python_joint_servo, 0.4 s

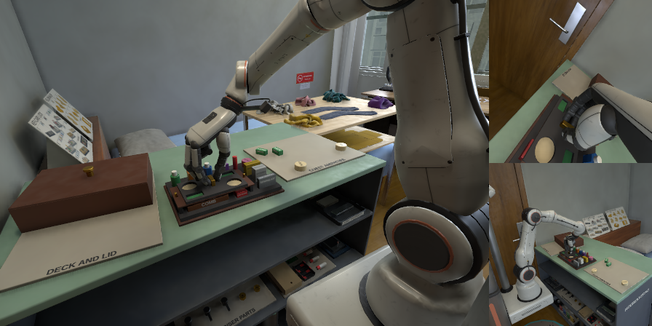R joints -6 13 106 23 76 -128, 531 199 76, 1 4 -100, -3 100 4, 10, tips 21 51 177, 33 83 178, 9 83 178, -15 61 79, -31 59 72. Torso joints 413. Base. Camera -72 372 419, 81 -38 -44, -44 -90 -5
arm.servo_j([-0.109, 0.234, 1.849, 0.404, 1.331, -2.239])
arm.gripper.move(0.010)
arm.move_thumb(0.021, 0.051, 0.177)
arm.move_index(0.033, 0.083, 0.178)
arm.move_middle(0.009, 0.083, 0.178)
arm.move_ring(-0.015, 0.061, 0.079)
arm.move_little(-0.031, 0.059, 0.072)
torso.move(0.413)
base.move(0.000, 0.000, 0.000)

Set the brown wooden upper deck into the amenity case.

arm.servo_j([-0.109, 0.233, 1.848, 0.403, 1.333, -2.238])
arm.gripper.move(0.022)
arm.move_thumb(0.021, 0.044, 0.177)
arm.move_index(0.033, 0.088, 0.178)
arm.move_middle(0.009, 0.086, 0.178)
arm.move_ring(-0.015, 0.059, 0.085)
arm.move_little(-0.031, 0.058, 0.078)
